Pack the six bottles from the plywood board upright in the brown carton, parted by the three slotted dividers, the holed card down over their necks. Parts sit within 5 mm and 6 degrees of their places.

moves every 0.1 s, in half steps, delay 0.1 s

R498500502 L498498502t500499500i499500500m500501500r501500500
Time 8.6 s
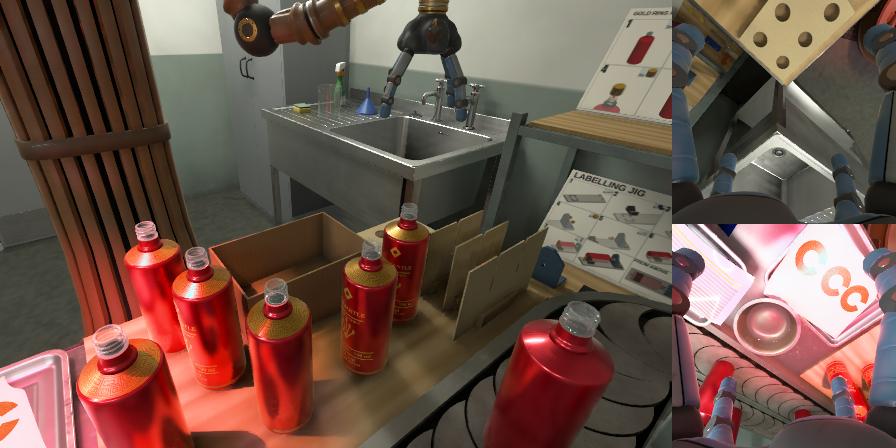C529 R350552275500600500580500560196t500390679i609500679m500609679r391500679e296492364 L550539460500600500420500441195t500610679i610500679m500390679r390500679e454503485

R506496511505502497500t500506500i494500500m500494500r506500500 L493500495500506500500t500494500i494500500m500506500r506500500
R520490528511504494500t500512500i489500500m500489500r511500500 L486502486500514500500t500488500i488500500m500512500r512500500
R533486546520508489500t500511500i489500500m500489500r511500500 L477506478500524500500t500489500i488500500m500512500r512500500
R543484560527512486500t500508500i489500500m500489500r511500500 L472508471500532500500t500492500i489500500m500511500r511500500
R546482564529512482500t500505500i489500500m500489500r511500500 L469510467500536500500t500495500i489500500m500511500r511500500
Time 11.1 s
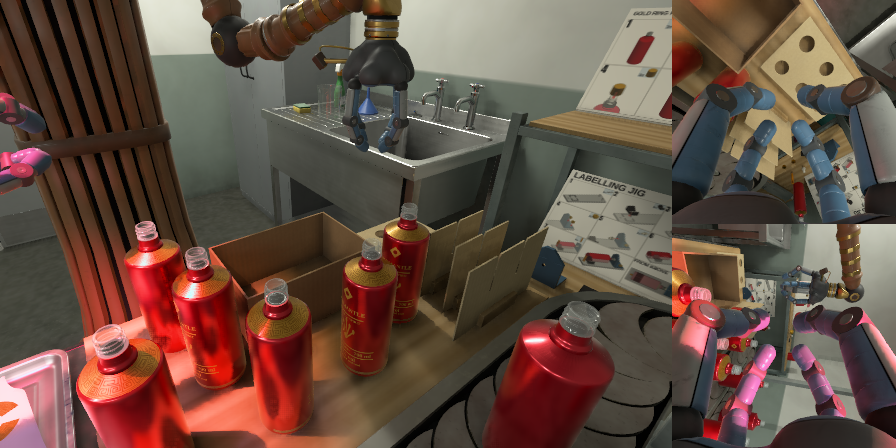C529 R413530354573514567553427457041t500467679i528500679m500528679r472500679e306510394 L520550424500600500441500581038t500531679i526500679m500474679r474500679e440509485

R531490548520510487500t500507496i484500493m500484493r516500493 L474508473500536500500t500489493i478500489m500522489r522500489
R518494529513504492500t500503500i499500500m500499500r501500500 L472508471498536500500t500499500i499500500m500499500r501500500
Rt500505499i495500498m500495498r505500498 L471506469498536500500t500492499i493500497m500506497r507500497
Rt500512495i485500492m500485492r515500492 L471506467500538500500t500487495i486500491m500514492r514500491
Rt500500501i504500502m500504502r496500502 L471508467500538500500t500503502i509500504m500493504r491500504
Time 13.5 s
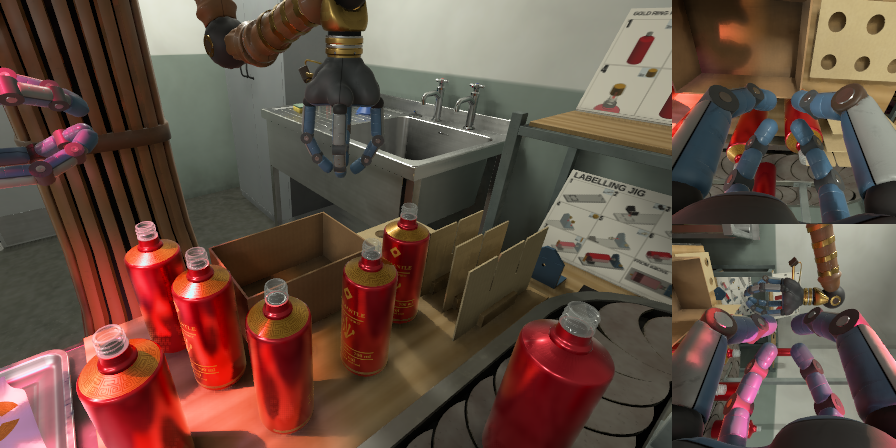C529 R419527363577500564545429446030t500475679i525500679m500525679r475500679e310513405 L504556407500600500509500600029t500525679i525500679m500476679r475500679e437510483

B513532496
B517541495
B520548494
B522553494
B523557494
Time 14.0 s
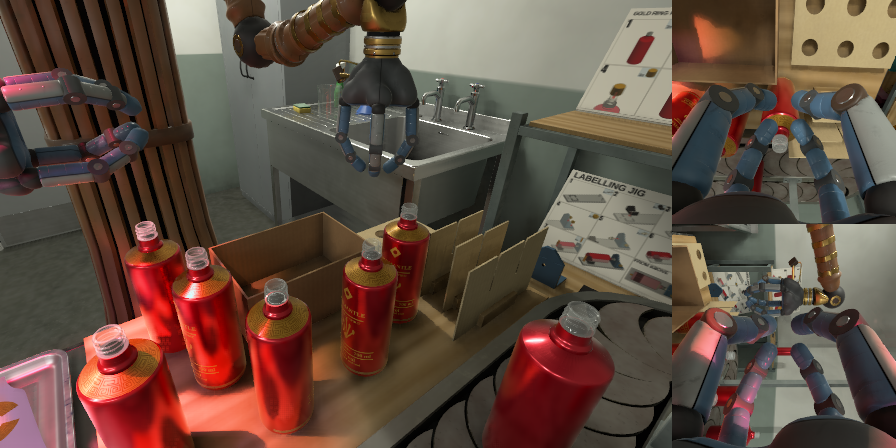C529 R440528367578500562544429445030t500475679i525500679m500525679r475500679e334513412 L526556409500600500511500599029t500525679i525500679m500476679r475500679e463510487

B524559493
B524558493
B522555493
B520551494
B518545495
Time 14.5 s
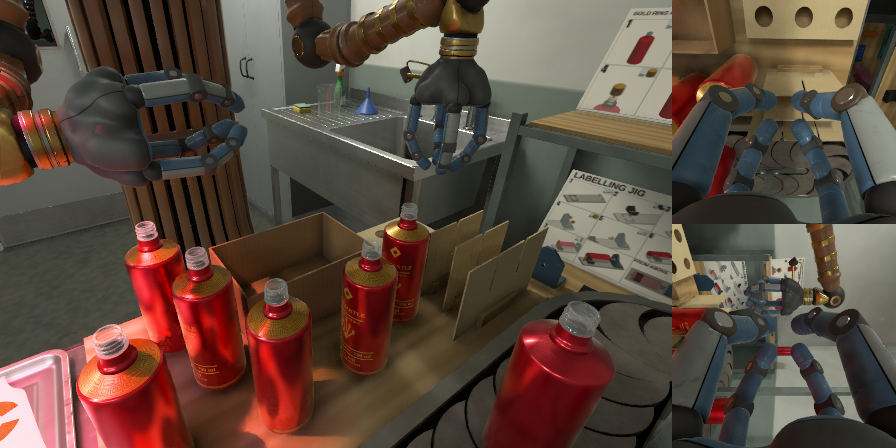C529 R470528372580500560543429444030t500475679i525500679m500525679r475500679e365513421 L557556413500600500514500599029t500525679i525500679m500476679r475500679e495510492

B515537496
B511527497
B507517498
hold
hold
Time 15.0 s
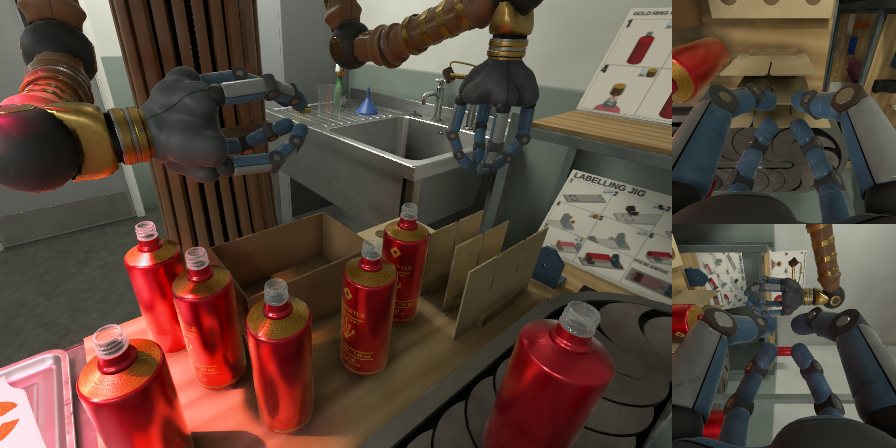C529 R485528375580500559542429443030t500475679i525500679m500525679r475500679e378513424 L573556414500600500515500599029t500525679i525500679m500476679r475500679e509510494

hold
hold
hold
hold
hold
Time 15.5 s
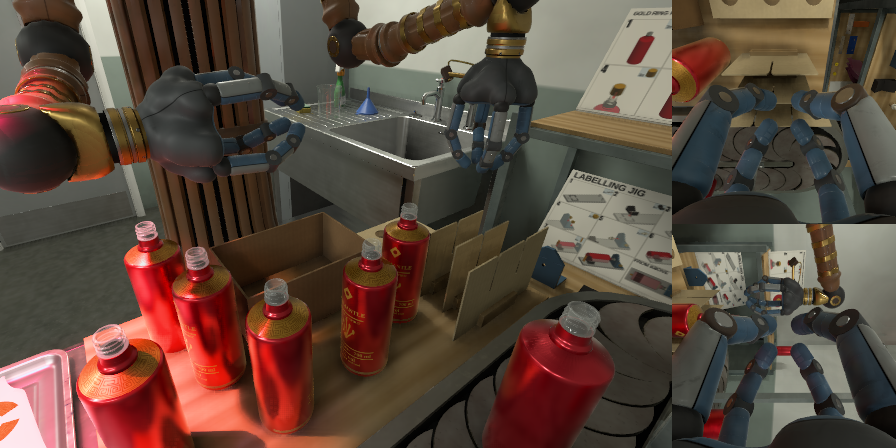C529 R484527375581500559542429443030t500475679i525500679m500525679r475500679e377513424 L571556414500600500515500599029t500525679i525500679m500476679r475500679e509510494

hold
hold
hold
L496520501
L497548504
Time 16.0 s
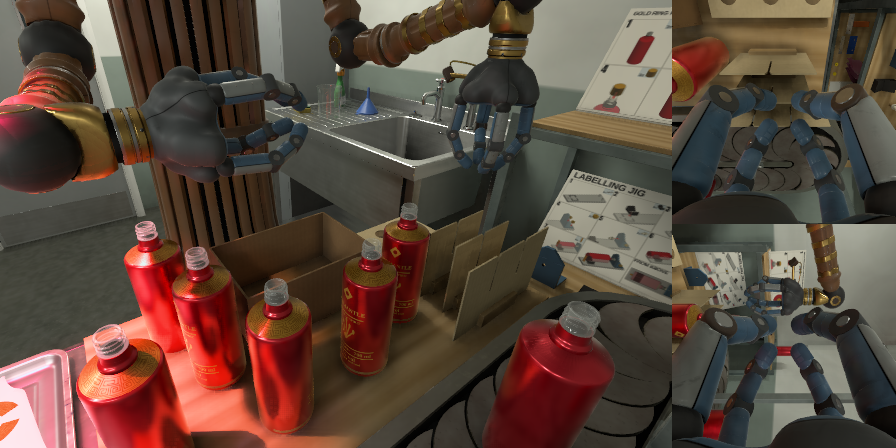C529 R484527375581500559542429443030t500475679i525500679m500525679r475500679e377513424 L572556414500600500515500599029t500525679i525500679m500476679r475500679e508510494

L497572506
L497586506
L495586505
L495576505
L495562503
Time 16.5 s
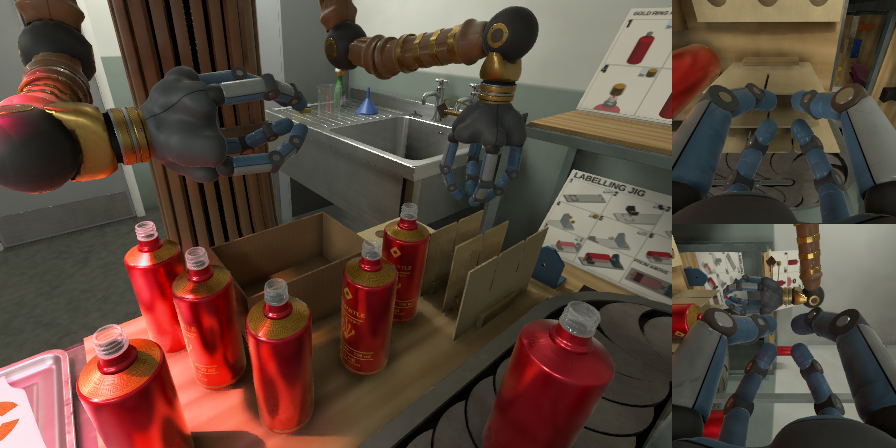C529 R485528375581500559542429443030t500475679i525500679m500525679r475500679e377513424 L571576415499600501515499599029t500525679i525500679m500476679r475500679e506511496

L498548502t500497500i497500500m500502500r503500500
L498538502t500491500i491500500m500508500r509500500
L498532502i492500500m500507500r508500500
L498520502t500495497i492500496m500508496r508500496
L498504502t500498499i497500499m500502499r503500499
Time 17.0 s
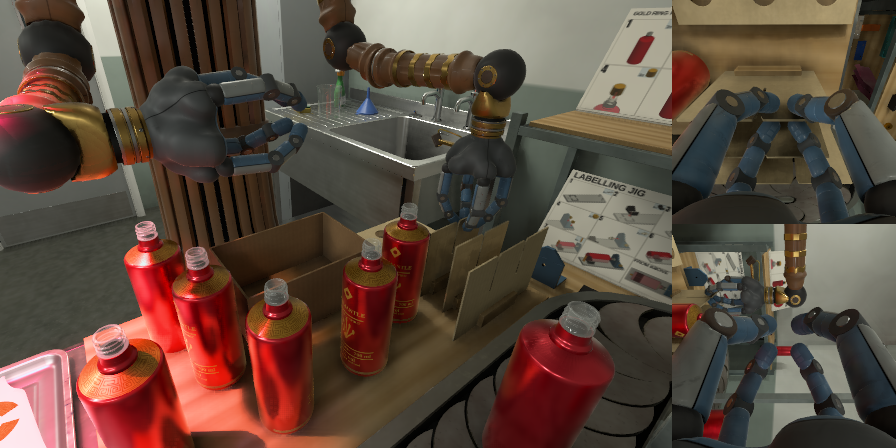C529 R485527375581500559542429443030t500475679i525500679m500525679r475500679e377513424 L571590415500600501515499599017t500517679i519500680m500481679r481500680e505511496

Lt500496501i496500501m500503501r504500501
Lt500498501i498500501m500501502r502500501
Lt500496500i495500500m500504501r505500500
Lt500501500i494500500m500501500r500500499
Lt500495497i493500496m500507496r508500496
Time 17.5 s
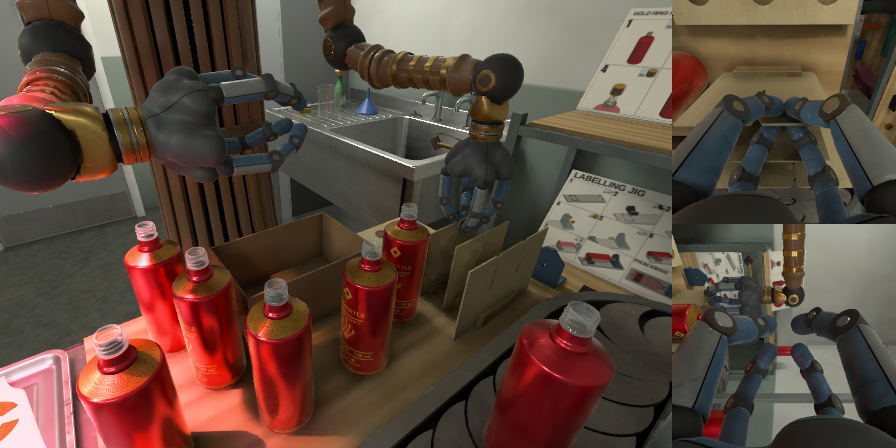C529 R484527375580500559542429443030t500475679i525500679m500525679r475500679e377513424 L571590415500600500515500599009t500514679i514500679m500485679r486500679e505511496

Lt500489494i486499491m500515491r516500491
Lt500484491i480499485m501521486r523501486
Li480499486
Lt500487492
Lr520502487
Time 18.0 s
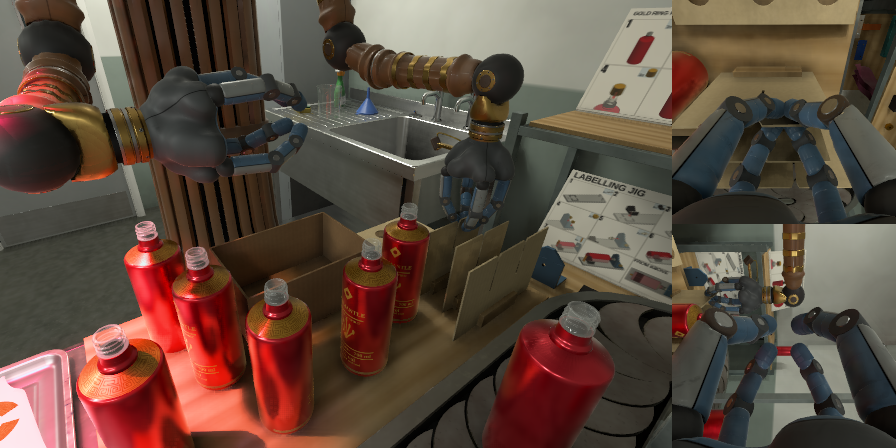C529 R485527375580500559542429443030t500475679i525500679m500525679r475500679e377513424 L571590415500600500515500599004t500511678i511500678m499488678r488499678e505511496

hold
L500498502
hold
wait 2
R505498509 L498480500
R512498516 L498460500
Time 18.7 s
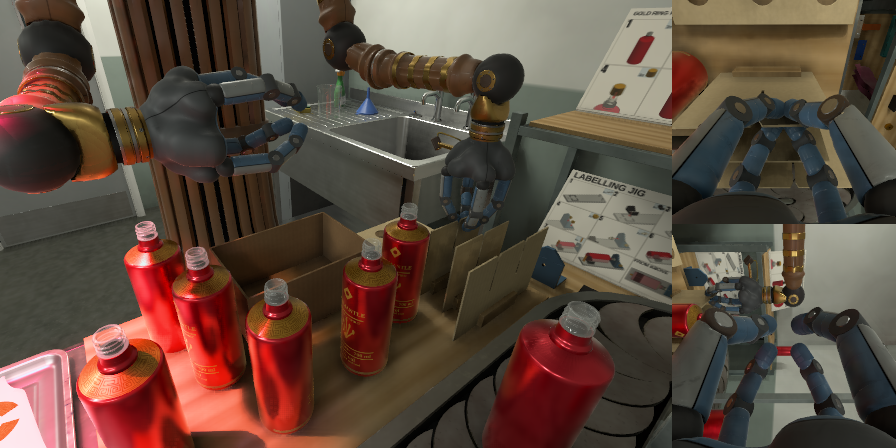C529 R485527375581500559542429443030t500475679i525500679m500525679r475500679e377513424 L571590415500600500515500599004t500511678i511500678m499488678r488499678e505511496

R508498515 L498450502
L498448502
L498432502
L498414500r520503487
L498402500
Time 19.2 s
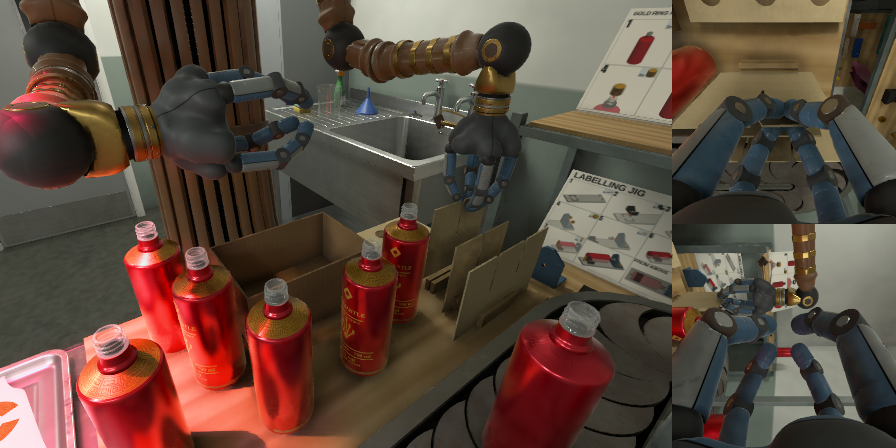C529 R486527377580500559542429443030t500475679i525500679m500525679r475500679e378514425 L571574415501600500515500599004t500511678i511500678m499488678r488499678e505511496

L498394500
L498392502
L498398500500500502500e535486485
L499426496e547484498
L499460496500500502500e555484513
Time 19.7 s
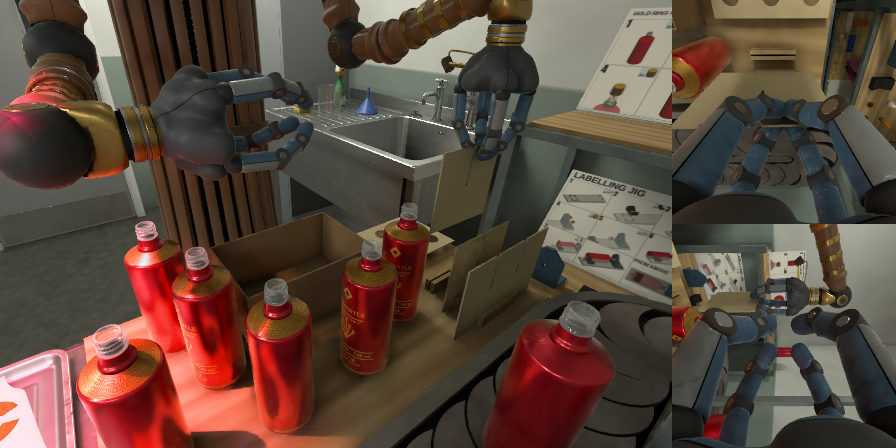C529 R486527377580500559542429443030t500475679i525500679m500525679r475500679e378514425 L571549415501600499515501599004t500511678i511500678m499488678r488499678e509510494

L498482502499500504500e555486525
L497484504m502519488r520504487e554484527
L498480502e553482525
L495482503e551482525
L493484503499500504500e543484519
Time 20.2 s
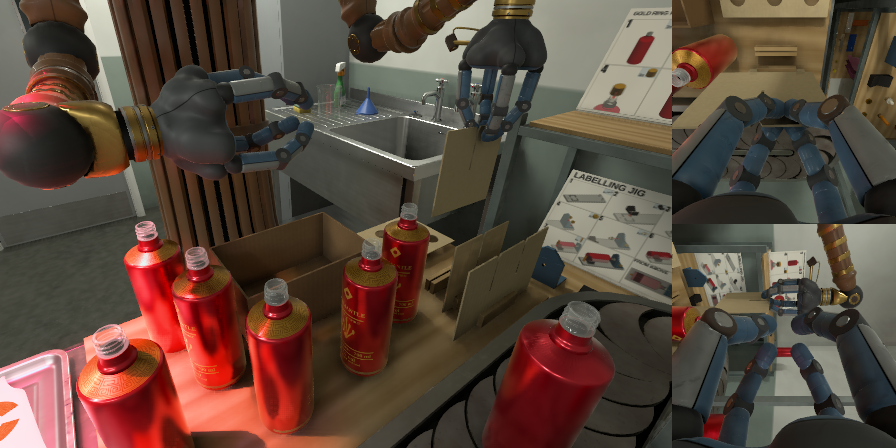C529 R487527377581500559542429443030t500475679i525500679m500525679r475500679e378514425 L571541415500600499515501599004t500511678i511500678m500488678r488499678e522506501

L496482501e535484512
L496482501e531484509
L496482501497500504500e529486509
L496480501e529486509
L494480501e529486507
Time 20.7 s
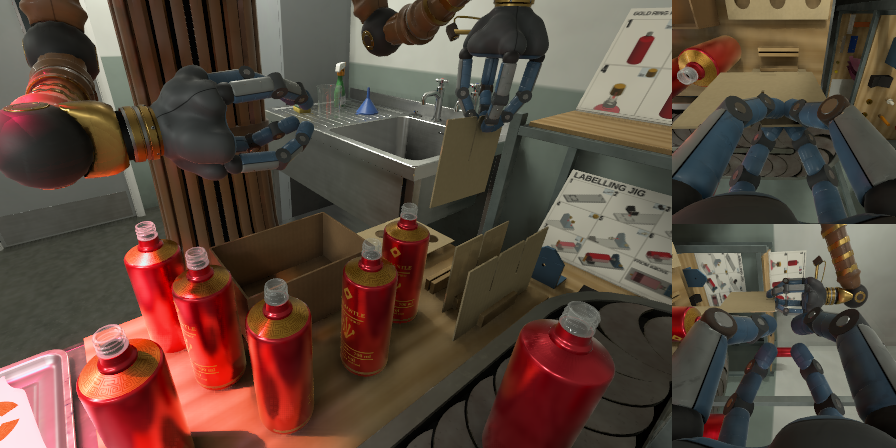C529 R487527377580500559542429443030t500475679i525500679m500525679r475500679e378514425 L570537415498600498515502599004t500511678i511500678m500488678r488499678e530503505

L488466500494500509500e537480512
L474442496487502520500i480498487r520505487e545474520
L466442495480502525500e538478527
L462462496477500529500e523486532
L460484496478500533500e513492534
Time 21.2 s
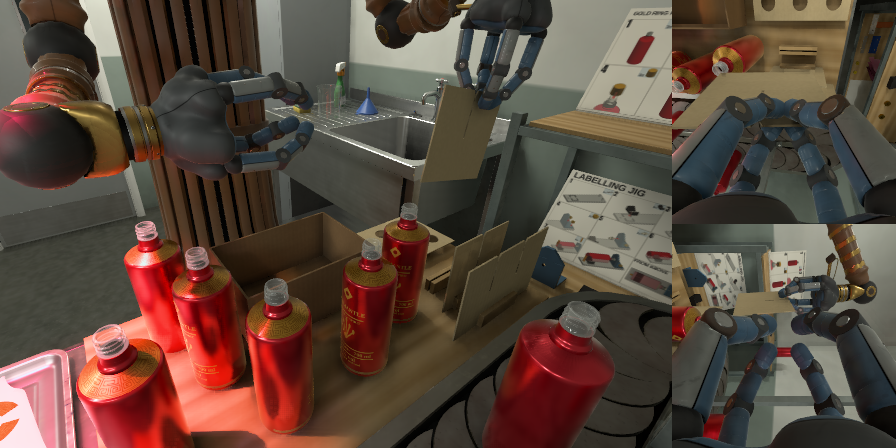C529 R487527377580500559542429443030t500475679i525500679m500525679r475500679e378514425 L565527414486598489515513598004t500511678i511500678m500488678r488499678e539498511

L461498494478500533500e506498537
L463508492476500533500e500500538
L462510494476500533500e490506535
L462510496477500531500e472516522
L462510494477500531500e458526507
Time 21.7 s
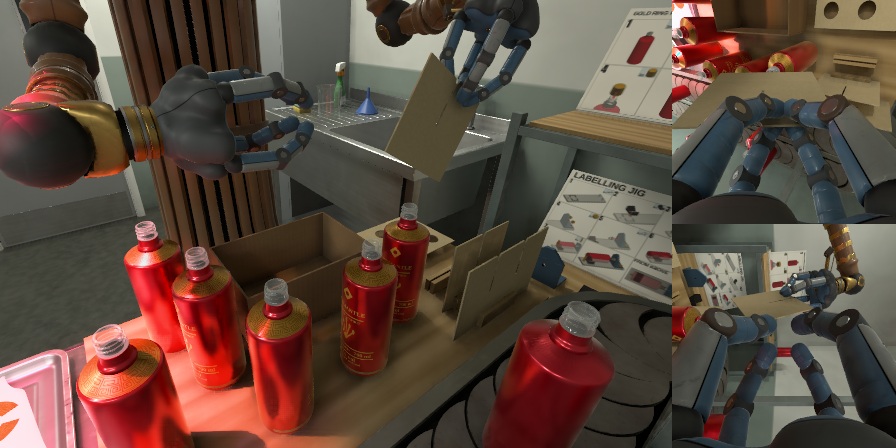C529 R487527377581500559542429443030t500475679i525500679m500525679r475500679e378514425 L555526412459586470507536593004t500511678i511500678m500488678r488499678e539498521

L462512494477500531500e453526500
L462512494477500531500
L462512494477500529500m503518489r520506487
L462512494477500529500
L462512494479500529500
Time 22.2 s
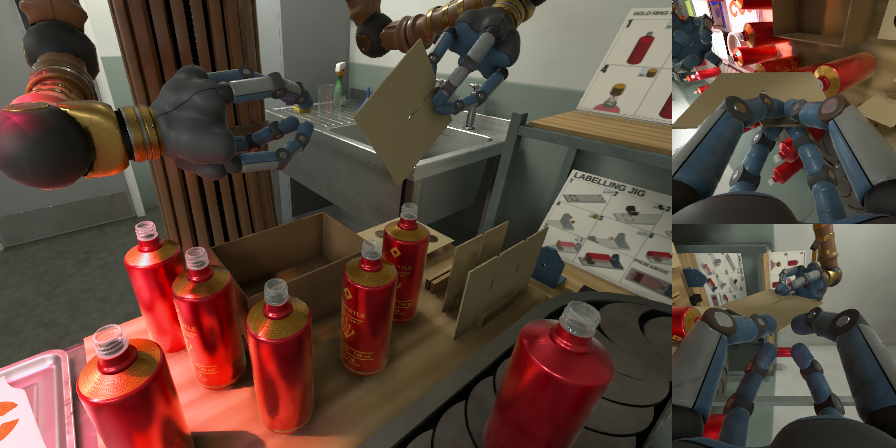C529 R486527377581500559542429443030t500475679i525500679m500525679r475500679e378514425 L543529409436560453493557582004t500511678i511500678m500488678r488500678e522507522

L462514494479500529500
L461516494479500531500
L461516494479500531500
L459520491477500529500
L459528491477502527500
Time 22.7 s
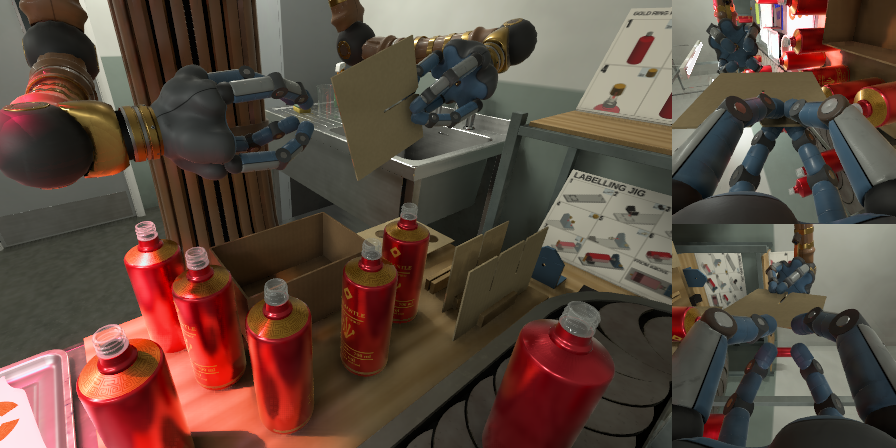C529 R487527377580500559542429443030t500475679i525500679m500525679r475500679e378514425 L534532407424532444476567571004t500511678i511500678m500488678r488500678e512511519

L459544493479502527500
L461562494481500527500
L468568495487500520500
L482558497492500509500e526494492
L492536499e523494498
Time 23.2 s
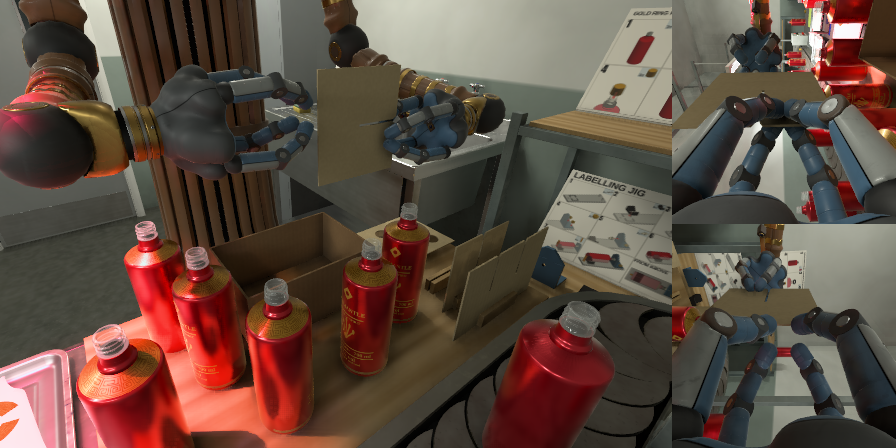C529 R486527377581500559542429443030t500475679i525500679m500525679r475500679e378514425 L524544405419501441459571558004t500511678i511500678m500488678r488500678e509512515

L498514502
Lt499487492i480497487r520507487
hold
hold
hold
